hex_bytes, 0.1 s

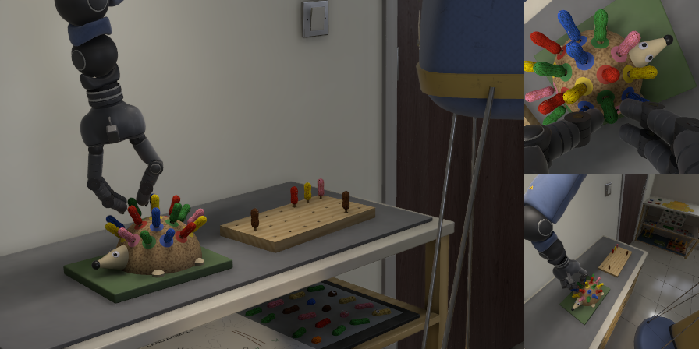R -250 420 1505, 15 99 9, -98 16 -11, 17, tips 0 -20 176, 15 18 177, -15 19 178. Base. Camera 1357, -1 25 97, 100 3 0

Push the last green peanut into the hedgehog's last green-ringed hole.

800800800800800800EF380086A8018007877EA800800800800800800
